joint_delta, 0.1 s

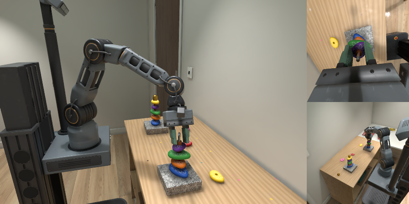R joints 36 21 97 -23 52 -111, 430 -342 979, -1 -38 -93, -100 4 0, 32. Torso joints 435. Base. Camera 214 -891 1294, 21 93 -29, 97 -23 -2

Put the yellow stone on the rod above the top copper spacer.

R468483513496515530500
